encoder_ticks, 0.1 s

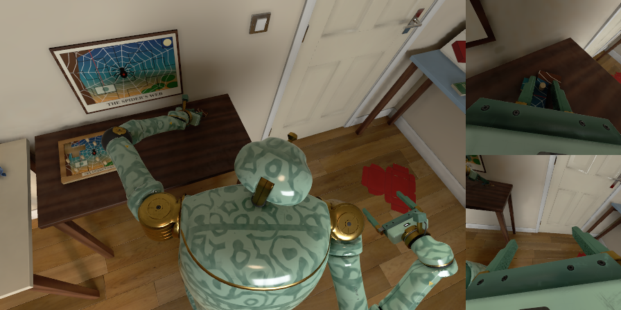R joints -49 6 103 140 -78 90 -95, 180 -445 250, 89 17 -43, 36 -85 40, 110. L joints 96 39 -114 82 36 -22 -106, 707 192 28, 73 -32 -60, -41 -91 0, 32. Torso joints 236. Base. Camera -129 121 1035, 51 -9 -85, -1 -100 9
1496,2113,3225,3641,1163,3069,962,110,3137,2488,755,2977,2463,1794,847,32,236,0,0,2048

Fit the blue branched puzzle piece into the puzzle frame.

1496,2113,3225,3641,1162,3069,962,110,3134,2487,756,2973,2460,1796,847,32,236,0,0,2048
